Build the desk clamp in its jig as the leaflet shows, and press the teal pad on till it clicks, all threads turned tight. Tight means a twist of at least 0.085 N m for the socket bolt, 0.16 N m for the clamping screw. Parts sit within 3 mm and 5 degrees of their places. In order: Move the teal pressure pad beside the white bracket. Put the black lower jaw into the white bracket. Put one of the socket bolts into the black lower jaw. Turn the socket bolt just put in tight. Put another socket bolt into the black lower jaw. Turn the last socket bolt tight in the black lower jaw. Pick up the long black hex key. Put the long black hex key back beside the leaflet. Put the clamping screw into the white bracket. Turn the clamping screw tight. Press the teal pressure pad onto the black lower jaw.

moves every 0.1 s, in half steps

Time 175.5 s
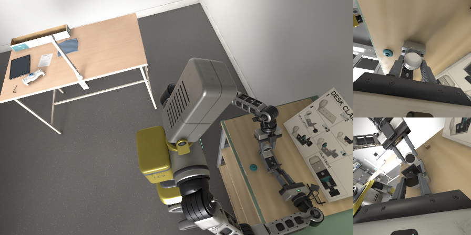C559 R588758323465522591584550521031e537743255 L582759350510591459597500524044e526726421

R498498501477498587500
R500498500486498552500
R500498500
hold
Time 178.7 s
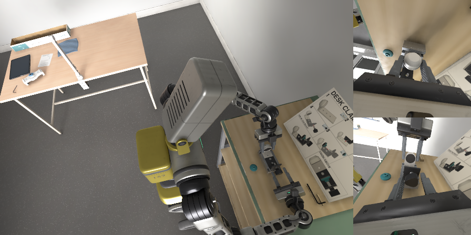C559 R589758324489523597585451521043e526748252 L582759350510591459597500523044e526725421

R502498499527500385500
R502500499526500396500
R500500500519500421460
R499500503501500497460
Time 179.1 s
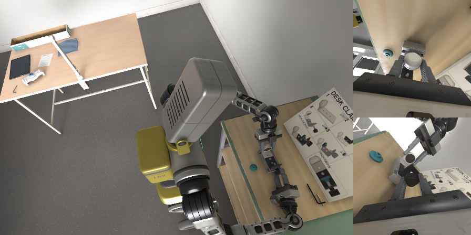C559 R589757324501510600538408509030e517753256 L582759350510591459597500523044e526725421

R498502501483498574467e526486484
R498504501473498611500
R498502501470498619500
R496502502470498619500
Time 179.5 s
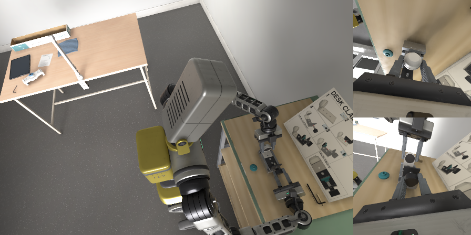C559 R589758324486524596591465522030e525749253 L582759350510591459597500524044e526726421

R496500502472498618500e556472508
R496500502471498616500
R498498501470498614500
R498498501474498604500
